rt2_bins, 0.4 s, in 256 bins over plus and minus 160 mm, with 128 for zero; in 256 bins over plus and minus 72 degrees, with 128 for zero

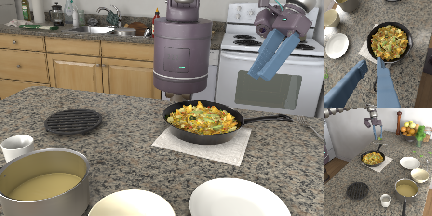R 641 332 1109, 34 -41 -85, -87 -47 -12, 34. Camera 1511 262 1349, -89 -21 -39, -24 97 3

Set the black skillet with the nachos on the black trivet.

0 127 134 125 116 137 153 181
